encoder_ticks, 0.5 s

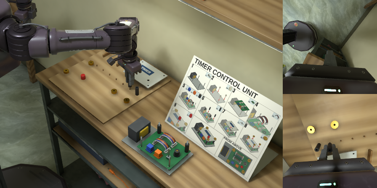R joints 86 46 -112 82 -65 1 -38, 520 -295 56, 1 0 -100, 27 96 1, 15. L joints 110 49 -128 107 -64 6 -108, 454 251 137, 0 -1 -100, 96 29 0, 0. Torso joints 762. Base. Camera -636 -1239 1307, 59 45 -66, 61 -80 0
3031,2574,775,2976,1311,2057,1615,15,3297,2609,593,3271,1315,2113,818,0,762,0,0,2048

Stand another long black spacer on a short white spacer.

3154,2739,785,3141,1197,2072,1580,0,3289,2610,600,3269,1313,2109,816,0,764,0,0,2048
